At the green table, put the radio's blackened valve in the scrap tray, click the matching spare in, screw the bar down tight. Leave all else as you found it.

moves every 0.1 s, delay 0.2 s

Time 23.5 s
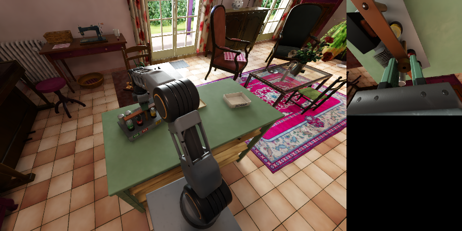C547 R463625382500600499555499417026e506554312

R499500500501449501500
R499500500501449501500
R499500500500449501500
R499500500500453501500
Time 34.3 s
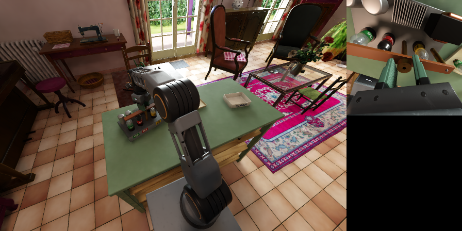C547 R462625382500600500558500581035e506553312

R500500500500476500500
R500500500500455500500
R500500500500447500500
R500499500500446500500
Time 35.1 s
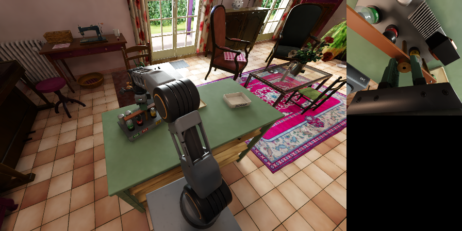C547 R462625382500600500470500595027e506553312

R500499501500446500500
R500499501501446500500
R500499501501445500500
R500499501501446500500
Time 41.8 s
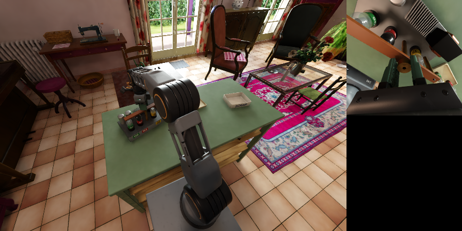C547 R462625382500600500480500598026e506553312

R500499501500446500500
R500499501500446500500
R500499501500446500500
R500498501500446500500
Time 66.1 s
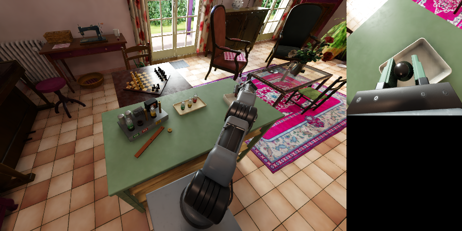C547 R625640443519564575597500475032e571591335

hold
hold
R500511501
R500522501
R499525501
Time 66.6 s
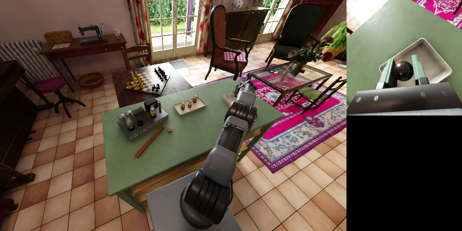C547 R625641444519564575597500475032e571592336

R499520501
R500512501
R500504500
hold
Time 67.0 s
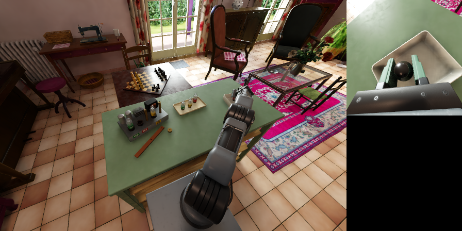C547 R624650444519564575597500475032e571596336

R500500500
hold
hold
hold
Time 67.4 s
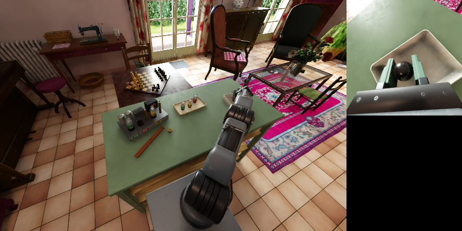C547 R624650444519564575597500475032e572597337

R500501500
R500502500
R500503500
R500504500
R500505500
R500505500
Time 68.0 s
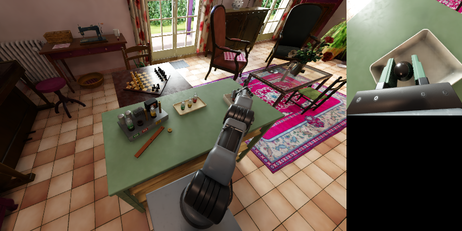C547 R624651444519564575597500475032e572597337

R500504500
R500500500
hold
hold
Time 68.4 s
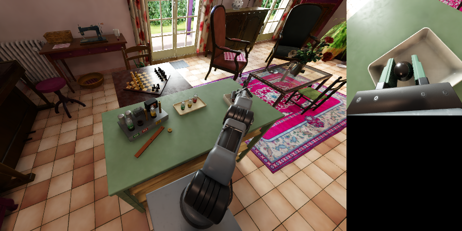C547 R625653444519563575597500475032e572598337

hold
hold
hold
R500500500500500500513
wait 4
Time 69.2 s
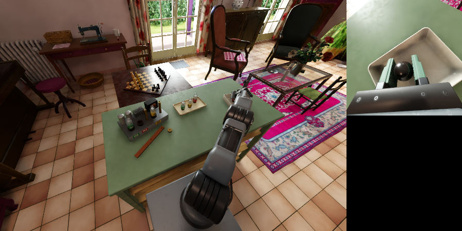C547 R624653444519564575597500475033e572598337

hold
R499495497
R498486492
R497478488
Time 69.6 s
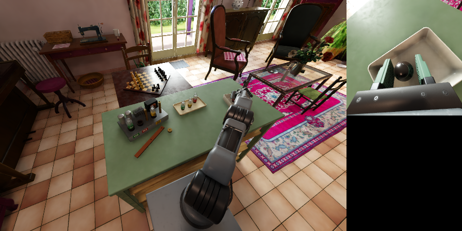C547 R624653444519564575597500475045e572598337

R496476486
R491476486499497500500
R482476487498493500500
R471479489496488500500
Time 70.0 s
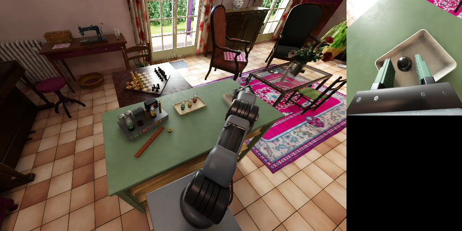C547 R623643439519563575597500476045e570583332

R462483492495484500500
R457487495495482501500
R456489497496481501500
R455491498498481501500
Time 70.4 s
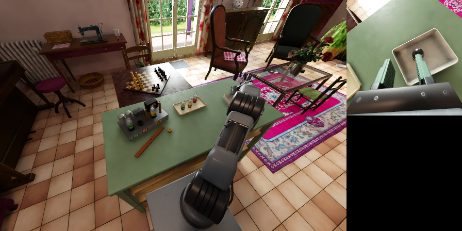C547 R611635435507567574600499492045e566574329

R456493498499481501500
R457495499499481501500
R458495499499481501500
R458496499500481501500
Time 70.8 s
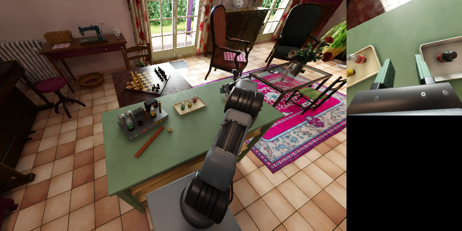C547 R590630433483570570597500524045e560568327

R458497500501482501500
R459498501502482501500
R461500501502481502500
R462502502503481502500
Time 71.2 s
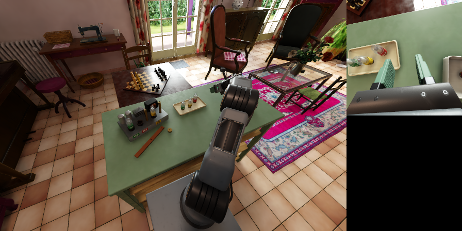C547 R571629433463569562587501550045e556567328

R463505503503483502500
R468507503503485502500
R478508503502488502500
R487507502501493502500
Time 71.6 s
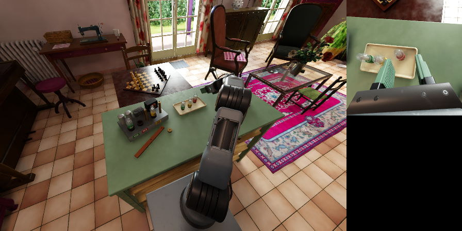C547 R554630434446565553570500572045e553571332

R494503501501497501500
R499501500
hold
hold
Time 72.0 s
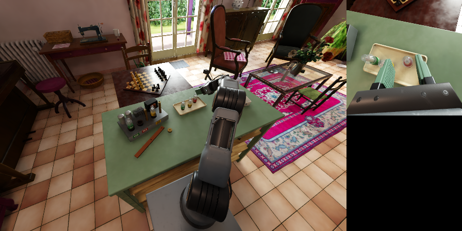C547 R549632435440563549562500578045e553573334

R498510503
R496520506
R494524507
R494522506
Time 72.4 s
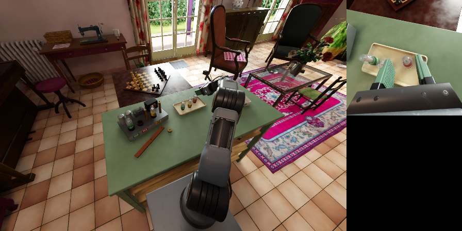C547 R548637436440563549563500578045e553576336

R494522506
R494521506
R493519505
R494516504
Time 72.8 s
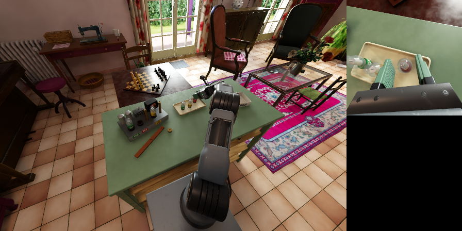C547 R545647439440563548563500578045e552582339

R497509503
hold
hold
R500500500500500500460
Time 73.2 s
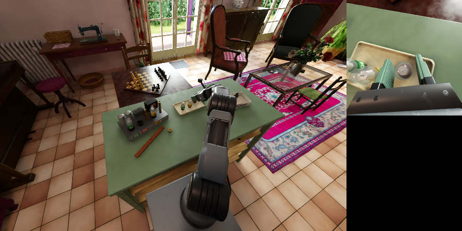C547 R544651440440563549563500578045e552585341

R500500500500500500460
R500500500500500500460
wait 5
R500500499500500500460
R500500499500500500466
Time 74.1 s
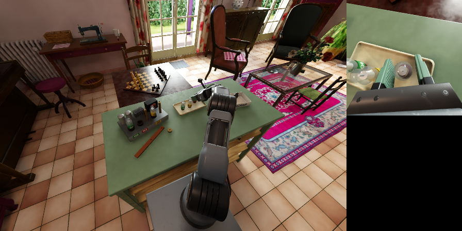C547 R544651440440563549563500578034e552585341

R500500500
hold
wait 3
R500489500
R500477499500501500500
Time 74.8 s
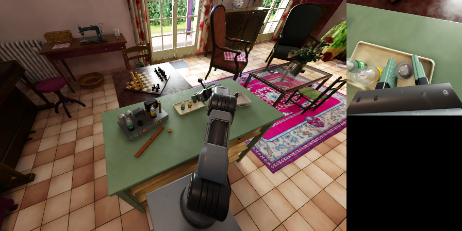C547 R544651440440563549563500578032e552585341

R499467495502503500500
R497462491504504501500
R495456488505505501500
R493452486506506501500
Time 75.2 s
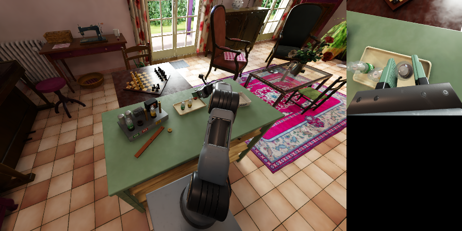C547 R543638438441561553566498575032e550574336

R489451483506506501500
R486453481506505502500
R481457479506504502500
R477460477506504501500
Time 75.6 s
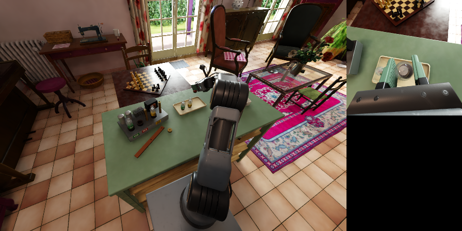C547 R540619432445556562572493569032e547561326

R474463475505503501500
R471466473505502501500
R468471473505501501500
R465475472505500501500
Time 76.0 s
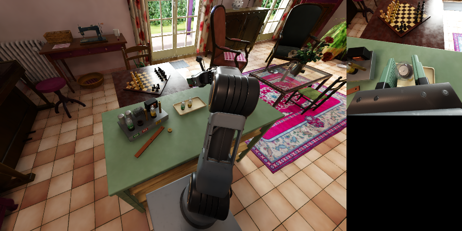C547 R527600419448548571576488564032e538545306

R463479471504499502500
R460482470503498502500
R459486471503497502500
R458490471502497502500
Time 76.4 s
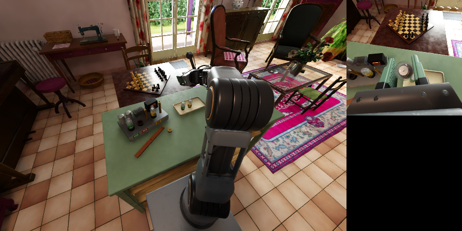C547 R511590406447542573576485563032e532540290

R457495471501496502500
R456499471500495502500
R456504472499495502500
R456508473498494501500
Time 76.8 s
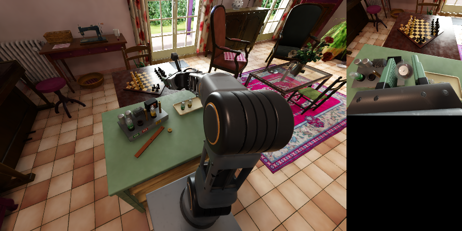C547 R494587395442539572573486567032e531538281

R457514475497494500500
R457519477496494500500
R459525479494495499500
R462530482493496498500
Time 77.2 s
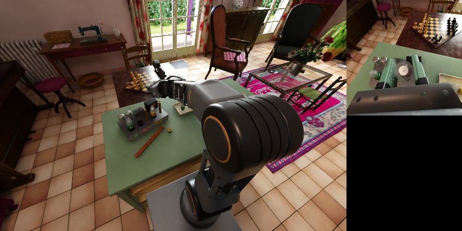C547 R472593382435541564567490574032e530538276

R466537487492497497500
R471542492491498496500
R477546497490500495500
R483548501491502494500
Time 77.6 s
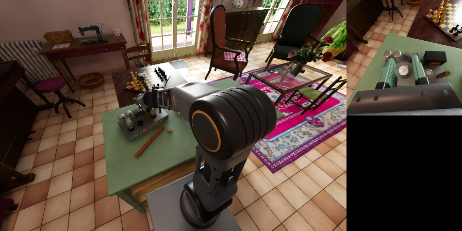C547 R456609376435552556563496577032e524539284

R490546503493503495500
R495540504495502496500
R498529503497501498500
R500518501499501499500
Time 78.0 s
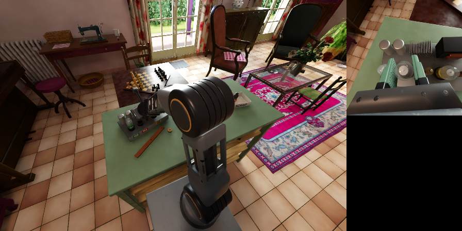C547 R451629377441563551566500576032e516543296

R501508499
hold
hold
hold
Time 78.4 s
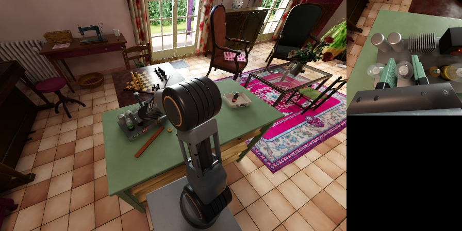C547 R451635377442564551566500575032e514544299

R500500500
R500501500
R500503500
R500504500
R500505500
R500505500
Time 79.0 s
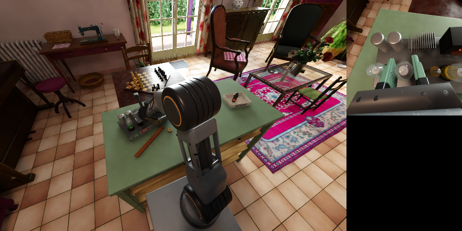C547 R451635377442564551566500575032e513545300

R500505500
R500505500
R500505500
R500505500
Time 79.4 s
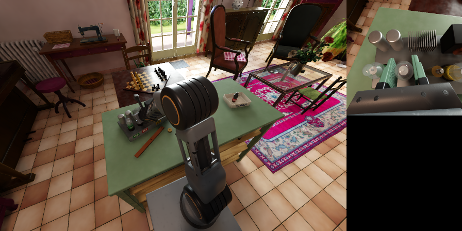C547 R451638377442564551566500575032e512545301

R500505500
R500505500
R500507500
R500509500
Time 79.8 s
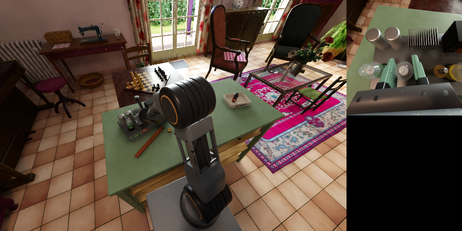C547 R450639377442564551566500575032e512546302

R500512500
R500514500
R499501501500500500500
hold
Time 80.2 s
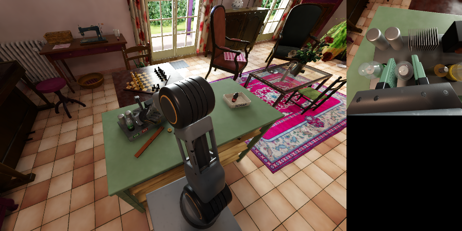C547 R450640377442563552566500575032e511546303

hold
hold
hold
hold
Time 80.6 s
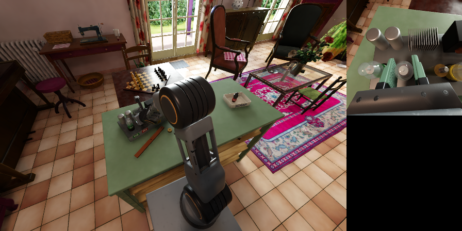C547 R450640377442563552566500575032e512546302

R500499500499500499500
hold
R500498500
hold
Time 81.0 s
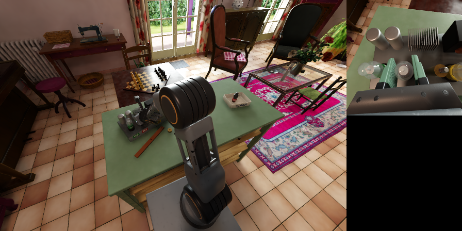C547 R451640377442563551566500575032e512546302

hold
R500500500500500500500
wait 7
R500500500500500500511
hold
hold
hold
hold
hold
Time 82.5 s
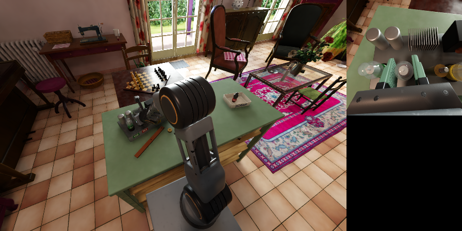C547 R451640377442563551566500575040e512546302

R501498499
R505490495
R510483491499500500500
R512480489498501499500
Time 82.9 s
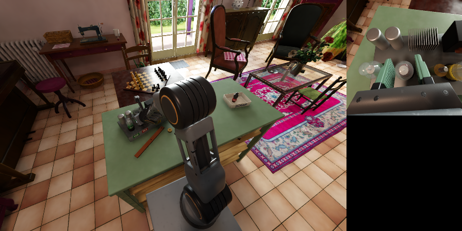C547 R451638375442563551566500575043e513545300

R513483489497504499500
R513491488493513499500
R514499486489521499500
R514507484487527498500
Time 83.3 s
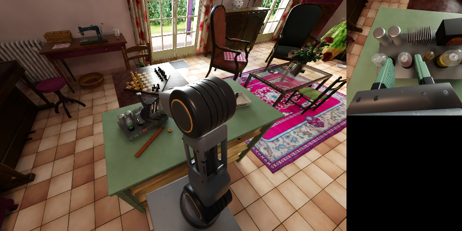C547 R457631371448567552573504568043e519541291

R516514483487532496500
R516519482489535495500
R515521483493537495500
R515522484498538494500
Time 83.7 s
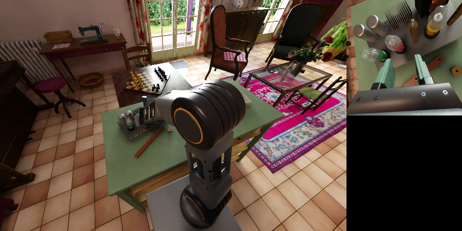C547 R464636363477579557596509526043e518540287

R514522486503537493500
R513522488508535493500
R512521490512533493500
R508517493513526493500
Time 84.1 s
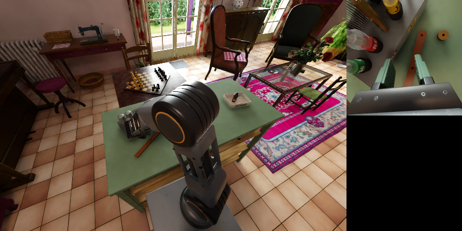C547 R470646356519577561596500471043e506544291

R505513496511518495500
R503507498507510497500
hold
hold
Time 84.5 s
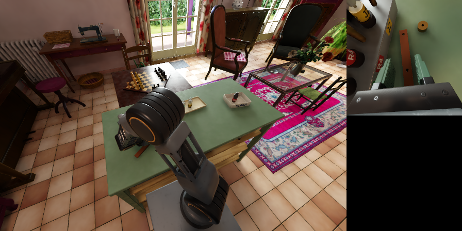C547 R473652354543564564583500444043e494551295

R501508501
R501516501
R500517500
R500515500500499501500
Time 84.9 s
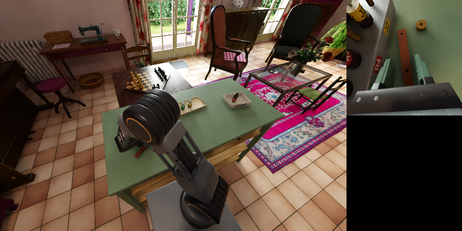C547 R473655354543564563583500444043e492553297

R500509500
hold
hold
R500500500500500500460
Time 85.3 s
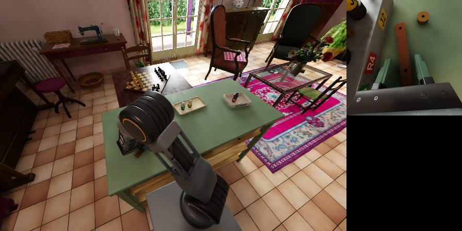C547 R473659354542564564583500445043e490555298

R500500500500500500460
R500500500500500500460
R500500500500500500462
hold
hold
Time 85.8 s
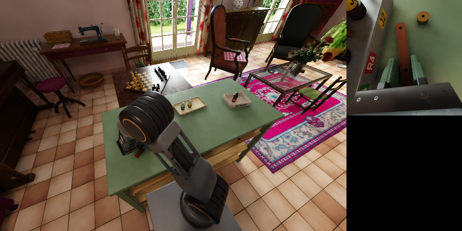C547 R473659354542564564583500445025e490555298

hold
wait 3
R500488501
R500474502501501499500
R500462505502502499500
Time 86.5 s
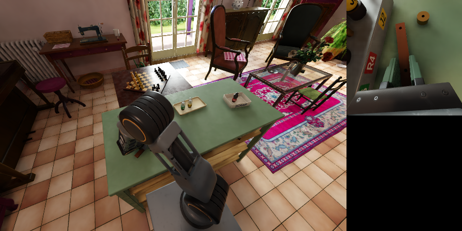C547 R473657354542564564584500445023e491553297

R498455509503503499500
R497452514503506500500
R495453520503507501500
R493456526502508501500
